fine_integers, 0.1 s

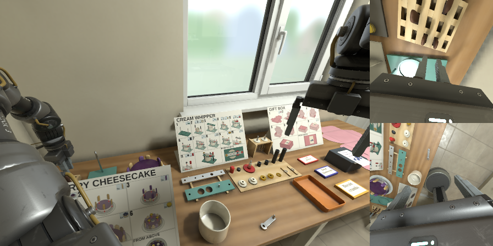R 527 1 1168, 0 0 -100, 0 -100 0, 110. L 153 772 860, 0 0 -100, 63 78 0, 22. Base. Camera 120 58 1357, 67 57 -47, 64 -77 0
52711,70,116769,-31411,1,7,11000,15302,77150,85979,-10438,-29622,65,2159,0,0,0

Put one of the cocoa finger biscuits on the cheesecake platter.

52725,110,116767,-31418,0,3,11000,13242,79491,84042,-11337,-29289,71,2159,0,-16,1
